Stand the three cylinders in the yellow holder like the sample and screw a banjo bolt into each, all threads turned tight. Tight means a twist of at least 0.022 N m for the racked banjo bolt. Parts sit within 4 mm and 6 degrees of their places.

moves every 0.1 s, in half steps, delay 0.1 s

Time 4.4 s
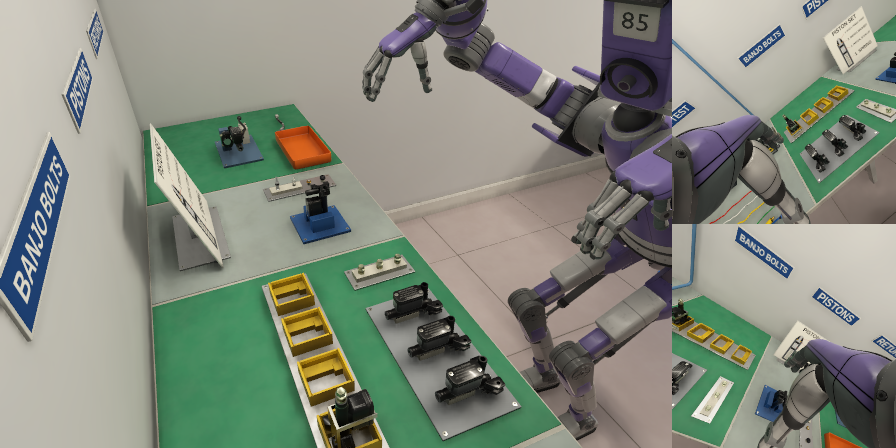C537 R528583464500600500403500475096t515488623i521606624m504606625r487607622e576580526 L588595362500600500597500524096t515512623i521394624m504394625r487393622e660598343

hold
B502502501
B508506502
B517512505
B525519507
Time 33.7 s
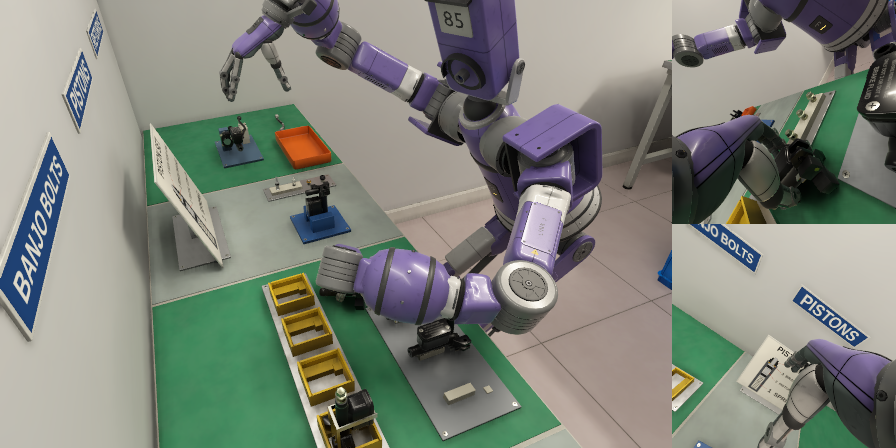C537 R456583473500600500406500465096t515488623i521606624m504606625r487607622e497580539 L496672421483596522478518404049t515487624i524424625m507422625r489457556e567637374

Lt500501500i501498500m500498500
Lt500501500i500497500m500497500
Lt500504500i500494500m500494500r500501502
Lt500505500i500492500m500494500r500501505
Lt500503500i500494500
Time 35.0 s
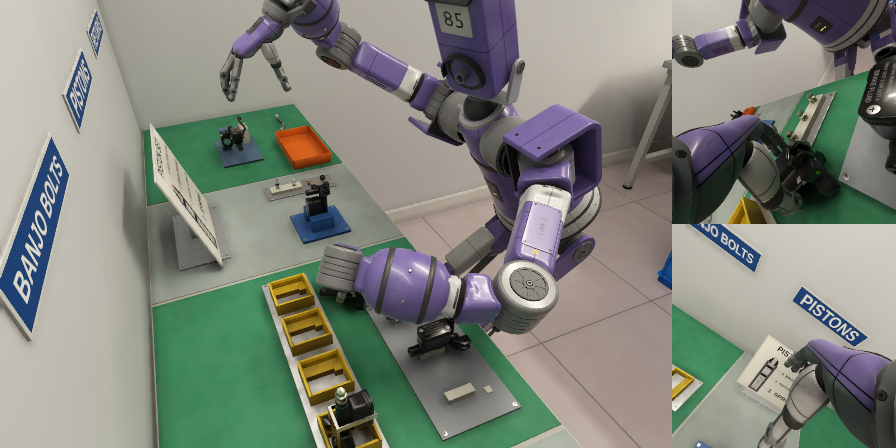C537 R456583473500600500406500465096t515488623i521606624m504606625r487607622e497580539 L497671421483596522479518404063t515492624i524414625m507414625r490460566e567636374

L507454489500496498500
L509438487500488496500
L503446494498470494500
L496466498497452490500
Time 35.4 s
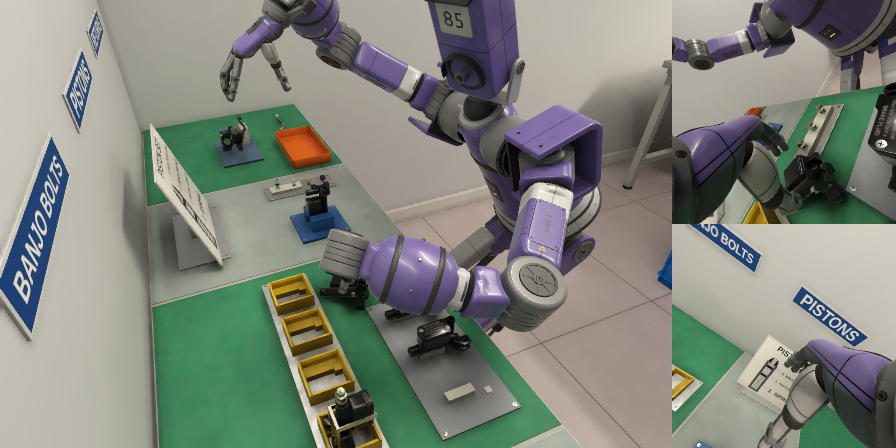C537 R456583473500600500406500465096t515488623i521606624m504606625r487607622e497580539 L498661419483596521485518403063t515492624i524414625m507414625r490460566e568633372

L492480503499442488500e535480483
L490490505499442488500e533480485
L489492507499442488500e529480488
L489492507499444490500e519484492
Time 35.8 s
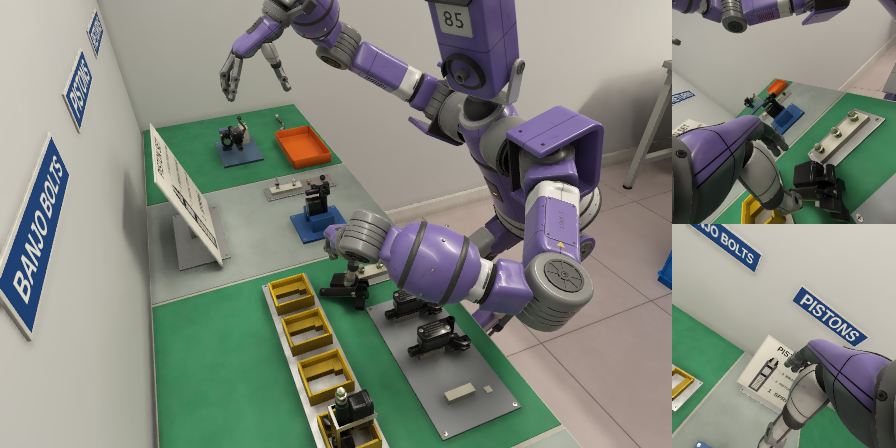C537 R456583473500600500406500465096t515488623i521606624m504606625r487607622e497580539 L496657419485598512527516405063t515492624i524414625m507414625r490460566e575629369

L489492507499442490500e517484493
L490492505499444488500
L490494505499442488500
L488492505497442488500
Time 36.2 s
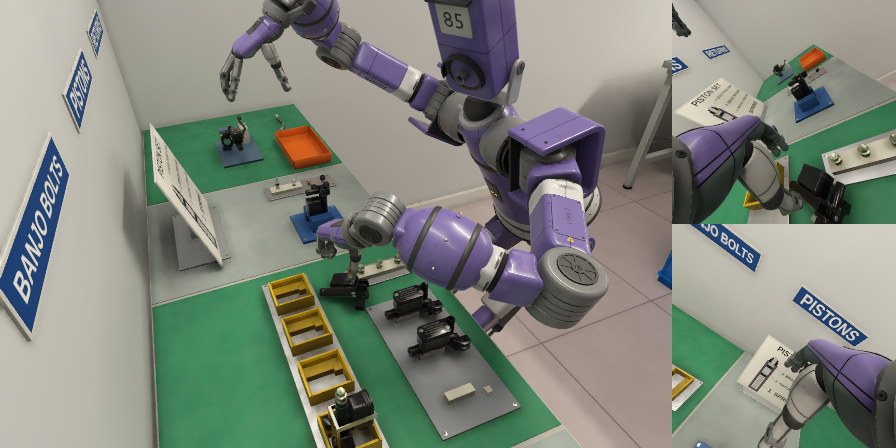C537 R456583473500600500406500465096t515488623i521606624m504606625r487607622e497580539 L494656420490599505565510425063t515492624i524414625m507414625r490460566e578625367

L489492507497442488500
L489494507495444488500
L489496507491442489500
L487498507489444489500
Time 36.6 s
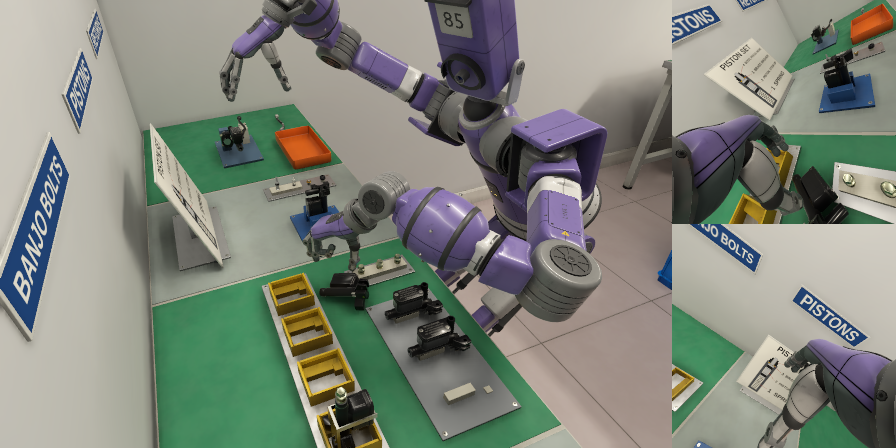C537 R456583473500600500406500465096t515488623i521606624m504606625r487607622e497580539 L492654421498600499591502458063t515492624i524414625m507414625r490460566e575622368

L487500507485444489500
L487502507483446487500e432476532
L489504507479448488500e429472538
L489504509475446486500
